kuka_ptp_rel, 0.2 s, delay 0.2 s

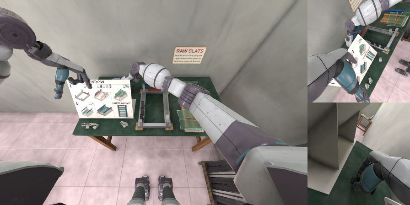R joints 68 2 -70 52 81 -56 -46, 742 226 51, 0 1 -100, 11 99 1, 18, tips 21 32 153, 22 86 154, 9 54 92. L joints 48 75 -26 128 85 -96 16, 446 371 365, -37 20 -91, -80 43 42, 85, tips 22 14 152, 22 -130 153, 9 -54 93. Torso joints 558. Base. Head 0 54. Camera 115 0 728, 58 0 -81, 0 -100 0

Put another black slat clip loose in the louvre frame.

R: GRIP(10.2)
R: SET_thumb({thumb_x 0.1, thumb_y 2.6, thumb_z 0.1})
R: SET_index({index_x 1.3, index_y -3.4, index_z 0.1})
